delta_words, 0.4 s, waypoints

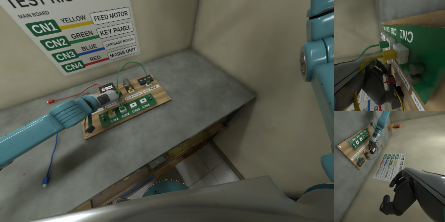R 134 77 502, -11 71 70, -99 0 -15, 16, tips 17 25 107, 17 68 108, 7 44 74. L -272 413 368, -37 61 70, -86 7 -51, 10, tips 14 -29 107, 18 -63 110, 6 -45 63. Base. Camera 1249, 0 83 56, 100 0 0

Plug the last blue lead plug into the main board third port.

R right 0 close 1t500500500i500500500m500500499 L right 20 up 43 near 39 tipaway 0 open 5t502503500i499495498m500501510 B500500500
